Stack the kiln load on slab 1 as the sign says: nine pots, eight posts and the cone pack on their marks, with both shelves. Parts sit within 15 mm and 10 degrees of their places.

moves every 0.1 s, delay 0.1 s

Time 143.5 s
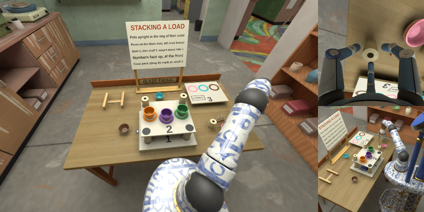C549 R635671377500600500401500510058t500463646i532518646m468518647e580582323 E494549

R500504500
R500502500
hold
hold
hold
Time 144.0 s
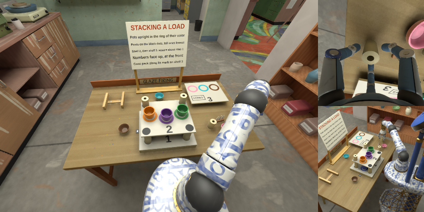C549 R635673378500600500401500510058t500463646i532518646m468518647e580583323 E494549

Rt500505500i496497500m505497500
Rt500511500i491495500m510494500
Rt500512500i490494500m511494500
Rt500512500i490494500m511494500
Rt500501500i498499500m503499499
Rt500504498i495497498m506496497
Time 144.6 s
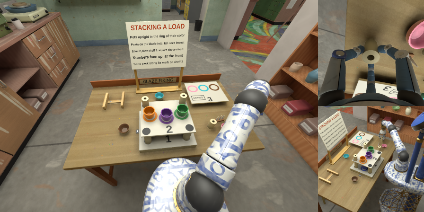C549 R635673378500600500401500510036t500474647i523513647m477514648e580583323 E494549

Rt500507496i490494495m511493494
Rt500510496i488494494m512492494
R499495500i489494495
R499486500t500507497i492496496m508494496
R495476498i493496497
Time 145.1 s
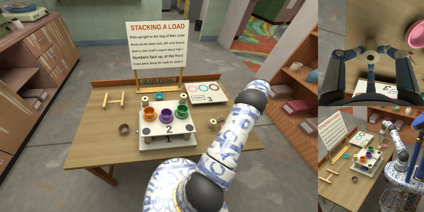C549 R634672378500600500401500510034t500475646i522512646m478513646e580583323 E494549

R488466494e484473495
R477462490t500508497i491495496m510493495e477463491
R468463486t500509497i490494496m512492495
R462468483t500511496i488493495m513491494
R459471482
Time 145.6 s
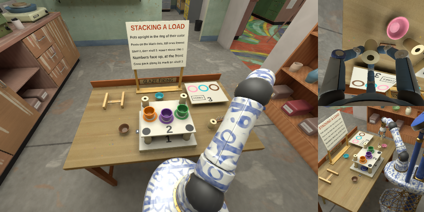C549 R624655373500600501401500510034t500475646i522512645m478513646e571568319 E494549

R457474481
R456477480
R455479480
R454480480
R453481480
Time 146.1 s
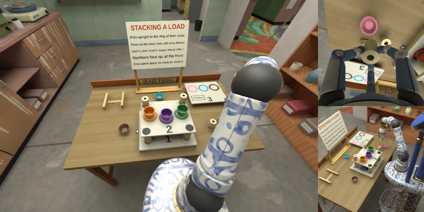C549 R601643363501600501401501510034t500475646i522512645m478512646e555549306 E494549

R453482479
R453483479
R453484480
R453485480
R452485480
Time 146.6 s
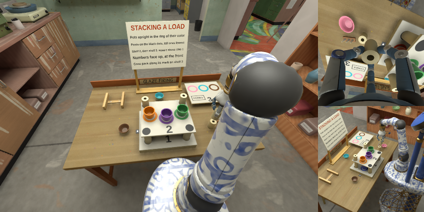C549 R576634352501600501401501510034t500475646i522512645m478512646e542538288 E494549

R452486479i489492495
R452487479
R452491479
R452495480
R459502483
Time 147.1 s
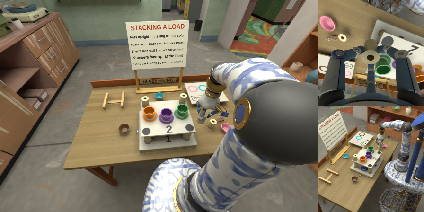C549 R549628340501600501401501510034t500475646i522512645m478512646e534533266 E494549

R470510487
R482515492
R492514497m512491495
R497511499
R499508500
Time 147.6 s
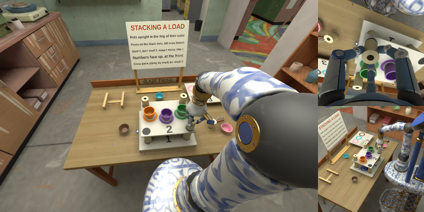C549 R540634336501600500401501510034t500475646i522512645m478512646e534533264 E494549

R500505500
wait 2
Rt500508497i492494497m509493496
Rt500503499i497498499m503497499
R500499500t500499500i501500500m499500500
R500497501t500499500i501501500m499501500
R501490501t500498500i502501500m498501500
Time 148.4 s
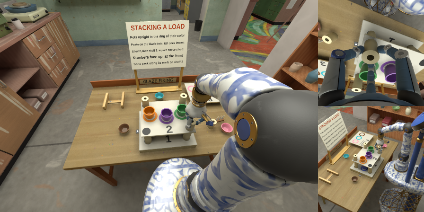C549 R540635336500600500401500510036t500473646i523512646m477513646e534533265 E494549

R502482501t500498500i502501500m498501500
R507473502t500494500i505503500m495503500
R514469507t500492500i507504500m492505500
R525479514i507504500m493504500
R536493519t500496500
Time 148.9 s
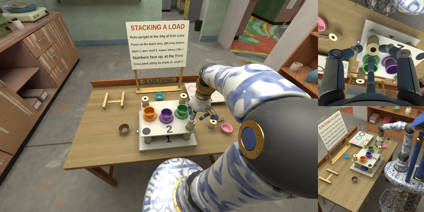C549 R543625338500600500401500510048t500467646i527515646m473516647e534533262 E494549

R542507522
R543517523t500499500
R542524523
R541528521
R540532520
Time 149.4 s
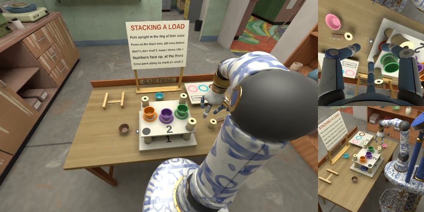C549 R566630350500600499401500510057t500463646i532518646m468518647e539536283 E494549

R537534519
R534538518
R530541516
R523542512
R516540508
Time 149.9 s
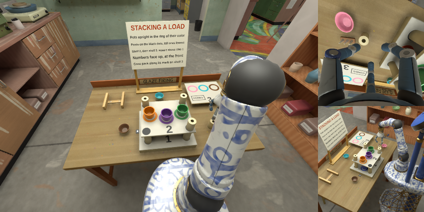C549 R582647358499600499401500510057t500463646i532518646m468518647e546543299 E494549

R509532505
R504524502
R501514500
R500507500
R500503501
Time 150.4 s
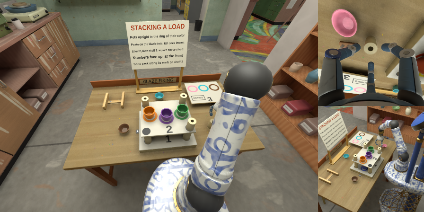C549 R587662361500600500401500510057t500463646i532518646m468518647e551549308 E494549

hold
hold
hold
R500506500
R500512500e499505508
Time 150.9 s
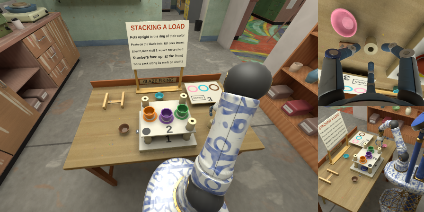C549 R587663361500600500401500510057t500463646i532518646m468518647e551549308 E494549

R500517501
R500518501
R500516500
R500512500
R500507499
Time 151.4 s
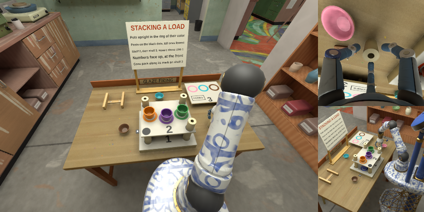C549 R587672361500600500401500510057t500463646i532518646m468518647e552553313 E494549

R500504500
R500502500
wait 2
Rt500502500i498500500m502499500
Rt500508500i494497500m507496500
Rt500511500i491495500m510494500
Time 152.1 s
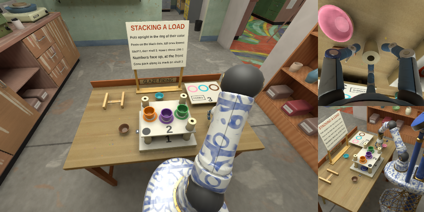C549 R587673361500600500401500510057t500463646i532518646m468518647e552554314 E494549

Rt500511500i491495500m510494500
Rt500511500i491495500m510495500
Rt500504501i495497501m505497500
Rt500502499i498499499m504498498
Rt500506497i492495496m509494495
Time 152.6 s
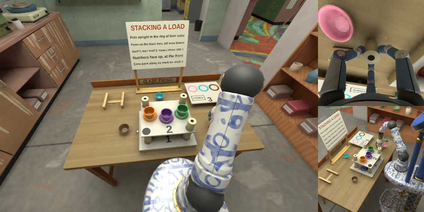C549 R587673361500600500401500510036t500475648i523514647m477513648e552554314 E494549

Rt500511495i486492493m515491492
Rt500512495i485492493m516490492
R500498499
R500490500i486493494m515491493
R500479500
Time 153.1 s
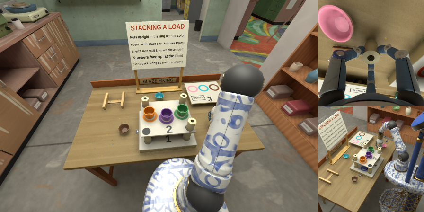C549 R587673361500600500401500510034t500476646i522513646m478513646e552554314 E494549

R499465500
R496455499
R493448498
R490446497
R485446495
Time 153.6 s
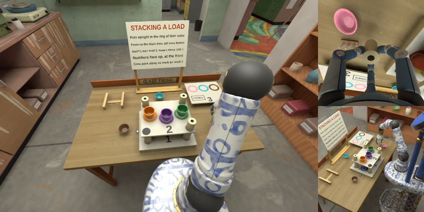C549 R585651361500600500401500510034t500476646i522513646m478513646e547544301 E494549

R480448494
R474450493
R468455491
R461461489
R456466488
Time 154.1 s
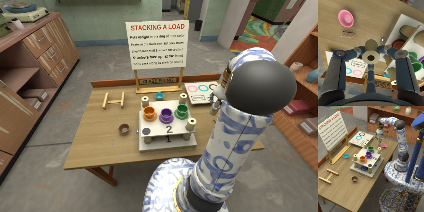C549 R574628357501600501401501510034t500476646i522513646m478513646e540537288 E494549

R452473487
R449479486
R448485485
R446490485
R445496484
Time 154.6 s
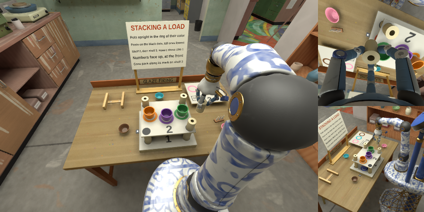C549 R549614350501600501401501510034t500476646i522513646m478513646e535534272 E494549

R444499484
R444502485
R445505485
R445508485
R445509484499500502500
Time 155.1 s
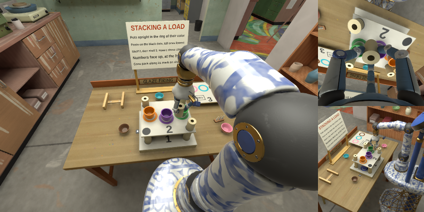C549 R521614342501600500401501510034t500476646i522513646m478513646e532533263 E494549

R446511484
R447514485
R449519486
R452523487
R464527489
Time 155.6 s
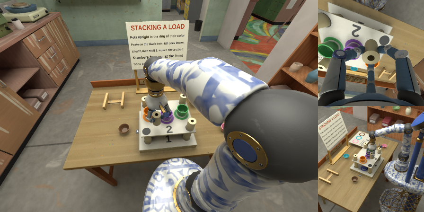C549 R493621334501600500401501510034t500476646i522513646m478513646e530533266 E494549

R476528493
R488524497
R496518499
R499511499
R500506500
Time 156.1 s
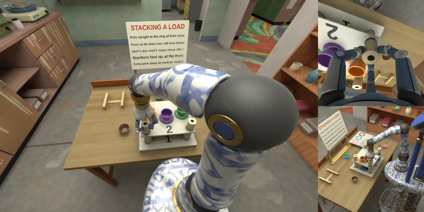C549 R482634331500600500401500510034t500476646i522513646m478513646e526534273 E494549

R500503500
hold
Ri486494494m514490493
hold
Rt500508497i489495496m511492495
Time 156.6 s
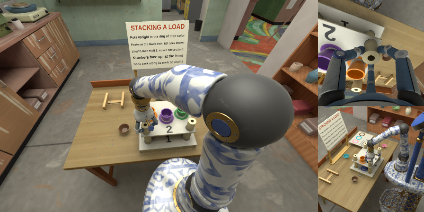C549 R482635331500600500401500510034t500476646i522513646m478513646e526534274 E494549

Rt500503499i497498499m504498499
Rt500499500i501500500m500501500
R500499500t500499500i502500500m499501500
R500497500t500498500i502501500m499501500
R501489500t500498500i502501500m498501500
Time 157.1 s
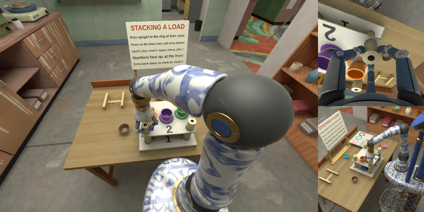C549 R482635331500600500401500510038t500474646i524514646m476514647e526534274 E494549

R503479501500499500500t500494500i504503500m495503500
R510469502500498500500t500489500i509505500m491505500
R520463504500497500500t500484500i514508500m487507500
R535467507500495500500t500482500i517509500m485509499
R546476509500494499500t500483500i515509500m485508499
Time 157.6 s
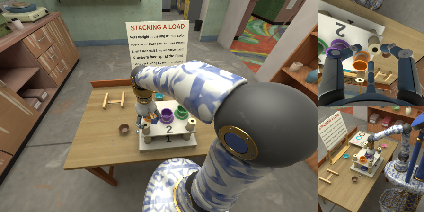C549 R486623332500600500400500508057t500463647i532518646m468518647e529533267 E494549

R553486510500493499500t500489500i509505500
R555494511500493499500m494503500
R556500511500493499500
R557504511500493499500
R557507511500493499500
